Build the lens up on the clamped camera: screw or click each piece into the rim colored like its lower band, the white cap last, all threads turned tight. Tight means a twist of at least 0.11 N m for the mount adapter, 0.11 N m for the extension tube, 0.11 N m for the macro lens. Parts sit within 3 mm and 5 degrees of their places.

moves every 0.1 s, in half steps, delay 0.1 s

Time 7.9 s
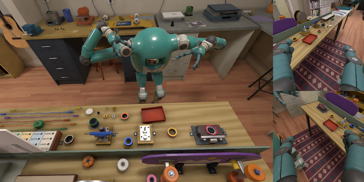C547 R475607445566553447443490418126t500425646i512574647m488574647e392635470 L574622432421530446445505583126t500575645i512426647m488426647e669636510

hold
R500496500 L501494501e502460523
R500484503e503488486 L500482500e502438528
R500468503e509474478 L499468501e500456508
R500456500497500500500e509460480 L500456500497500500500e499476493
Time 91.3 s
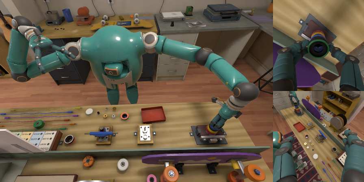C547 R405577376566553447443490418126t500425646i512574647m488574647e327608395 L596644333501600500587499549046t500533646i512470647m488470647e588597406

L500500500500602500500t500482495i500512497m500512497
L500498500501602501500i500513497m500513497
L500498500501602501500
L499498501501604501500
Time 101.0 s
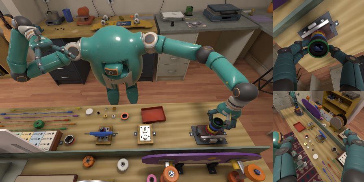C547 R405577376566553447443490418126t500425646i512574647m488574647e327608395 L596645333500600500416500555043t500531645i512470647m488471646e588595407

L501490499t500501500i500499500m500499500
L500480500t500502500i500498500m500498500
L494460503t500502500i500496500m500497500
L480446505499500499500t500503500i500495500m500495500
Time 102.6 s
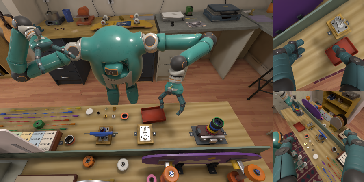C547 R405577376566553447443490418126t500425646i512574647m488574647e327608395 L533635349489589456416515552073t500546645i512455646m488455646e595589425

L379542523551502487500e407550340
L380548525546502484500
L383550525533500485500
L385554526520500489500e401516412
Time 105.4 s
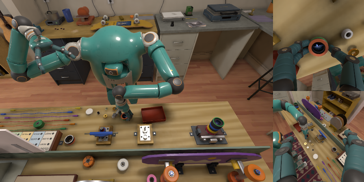C547 R405577376566553447443490418126t500425646i512574647m488574647e327608395 L471675364500600500416500554045t500532645i512470647m488470647e545618374

Li500509498m500509498
L503496500t500486497i500510498m500511498
L510472499
L524448494
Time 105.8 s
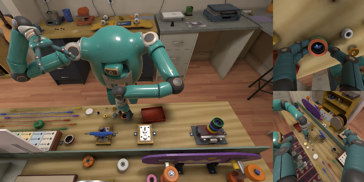C547 R405577376566553447443490418126t500425646i512574647m488574647e327608395 L472674364500600500416500554042t500530645i512470646m488470646e545618374

L560440485
L594442477
L613446474500500503500
L617450475496500504500
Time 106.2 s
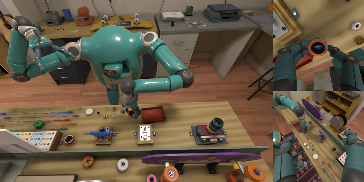C547 R405577376567553447443490418126t500425646i512574647m488574647e327608395 L487661360500600499416500554042t500530645i512470646m488470647e557610377

L618454477486500508500
L617454475476496512500
L617458478464484517500
L618460479456470520500
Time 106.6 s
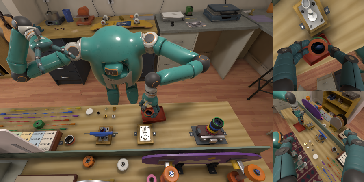C547 R405577375567553447443490418126t500425646i512574647m488574647e327608395 L512651354492599486414501551042t500530645i512470646m488470647e580601395

L618464479454454521500
L614464478461442523500
L614466475478436521500
L615466474495434518500
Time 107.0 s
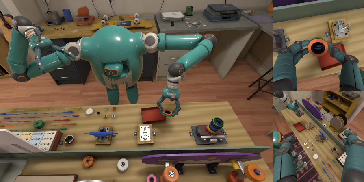C547 R405577376567553447443490418126t500425646i512574647m488574647e327608395 L537643349489588453402496517042t500530645i512470646m488470647e595587427

L615468471517434515500
L614470469535434514500
L607472471546438514500e492522439
L603474472549440511500
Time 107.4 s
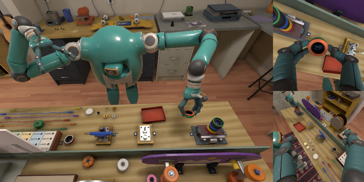C547 R405577376566553447443490418126t500425646i512574647m488574647e327608395 L563636343499594465407487467042t500530645i512470646m488470647e596582432

L600474472546442508500
L600476475539444507500
L585488480527458502500
L564508486514476500500
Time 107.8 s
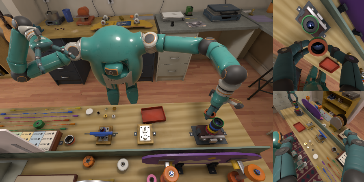C547 R405577375566553447443490418126t500425646i512574647m488574647e327608395 L585631338500600496430497428042t500530645i512470646m488470647e591587415

L534514493
L513506496501498499500
L501500499500500497500
hold
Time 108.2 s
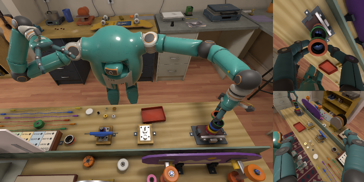C547 R405577376566553447443490418126t500425646i512574647m488574647e327608395 L591633336499600500435500424042t500530645i512470646m488470647e589588410

hold
L506504495
L515508486
L519514482
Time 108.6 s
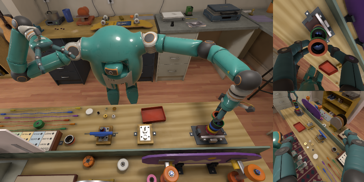C547 R405577376566553447443490418126t500425646i512574647m488574647e327608395 L592633335500600500435500424042t500530645i512470646m488470647e589588409

L519518485
L512520492
L504518496
L501520499
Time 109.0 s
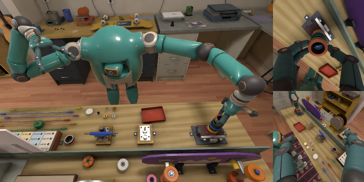C547 R405577376566553447443490418126t500425646i512574647m488574647e327608395 L596637333500600500435500424042t500530645i512470646m488470647e587590406

L500520500
L500514500
L500506500
hold
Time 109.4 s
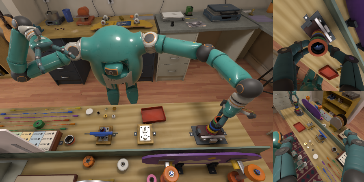C547 R405577376566553447443490418126t500425646i512574647m488574647e327608395 L596640333500600500435500424042t500530645i512470646m488470647e588591406

hold
Lt500491498i500507499m500507499
L500500500500502500500t500498500i500502500m500502500
L500498500500504500500t500501500i500499500m500499500
L500494500500504500500t500502500i500498500m500498500
L500486500500504500500t500503500i500496500m500496500
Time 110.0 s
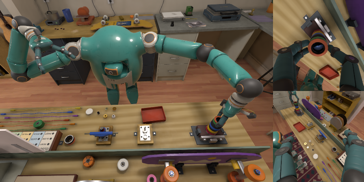C547 R405577376566553447443490418126t500425646i512574647m488574647e327608395 L596640333500600500434500425045t500531646i512469647m488469647e588591406

L500478500t500504500i500496500m500496500
L500478500500502500500m500497500
L500482500500504500500
L500490500
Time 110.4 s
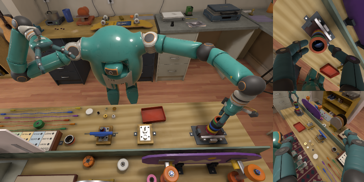C547 R405577376566553447443490418126t500425646i512574647m488574647e327608395 L596636333500600500432500426052t500535646i512466647m488465647e587590406

hold
hold
L499500499t500495500i500504500m500504500
L497500497500502500500t500488500i500512500m500512500
Lt500488500i500512500m500512500
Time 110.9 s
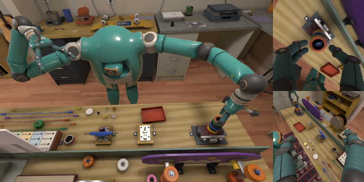C547 R405577376566553447443490418126t500425646i512574647m488574647e327608395 L596635333500600500432500427052t500535646i512466647m488466647e587589406

L500500500501504501500t500496499i500503499m500503499
L500500500t500486495i500510497m500511497
L500502500500502500500t500496499i500503499m500503499
L500502500500504500500t500486496i500511498m500511498
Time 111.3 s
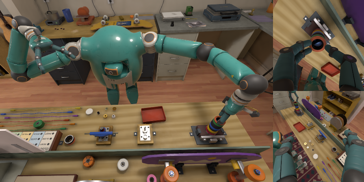C547 R405577376566553447443490418126t500425646i512574647m488574647e327608395 L595635332500600500430500429031t500523645i512475646m488476646e587589405

L500500500500504500500t500504502i500500501m500500501
L500500500t500496500i500503500m500504500
L500502500500502500500t500507503i500497502m500496502
L500504500m500497501
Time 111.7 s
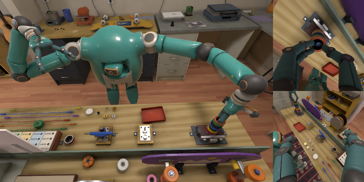C547 R405577376566553447443490418126t500425646i512574647m488574647e327608395 L595635332500600500428500430019t500518644i512481645m488482646e587589405

L500508500
L500516500
L500524500i500499500
L500532500
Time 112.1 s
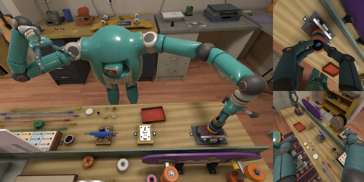C547 R405577376566553447443490418126t500425646i512574647m488574647e327608395 L595636332500600500428500431024t500522646i512480646m488480646e587590406

L500538500i500498501
L500538500m500498502
Lt500501500i500498502
Lt500498499i500499501m500499501
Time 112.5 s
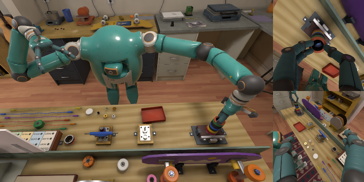C547 R405577376567553447443490418126t500425646i512574647m488574647e327609395 L595636333501600499428500431024t500522645i512480645m488480645e587590406

Lt500494498i500502500m500501500
L500534497501502501500t500490497i500505500m500505500
L501528499t500485495i500509499m500509499
L500518500t500482494i500512498m500511498
L500512497
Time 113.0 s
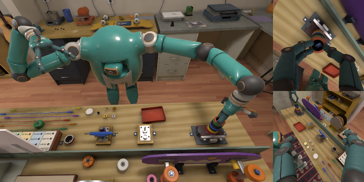C547 R405577376566553447443490418126t500425646i512574647m488574647e327609395 L595636332501600500427500431021t500520644i512481645m488481644e587590406

L501506501t500486495i500509498m500505499
L501502501t500491497i500506499m500498501
L504498502t500495498i500504500m500494502
L506490503t500498499i500499501m500493502
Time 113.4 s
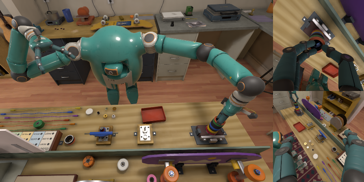C547 R405577375566553447443490418126t500425646i512574647m488574647e327608395 L595636332500600500427500431013t500516644i512485644m488488643e587590405

L504484504t500506502i500494503m500492503
L501490501i500494502
hold
Lt500502500
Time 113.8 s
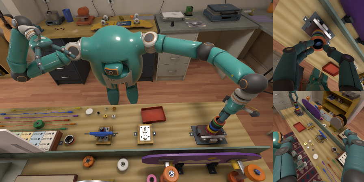C547 R405576376566553447443490418126t500425646i512574647m488574647e327608395 L595634332500600500427500431024t500521646i512480647m488480646e587589406

hold
R500500500 L500500500t500501500i500499500m500499500
L489486500t500509500i500491500m500490500
L469470499t500518500i500482500m500482500
L435474498t500522500i500478500m500478500
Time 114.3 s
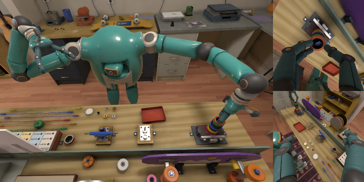C547 R405576376566553447443490418126t500425646i512574647m488574647e327608395 L594633332500600500427500431029t500524646i512477647m488478647e587589405

L400490498
L378504499496500501500
L374510498490498501500
L376514499484494504500
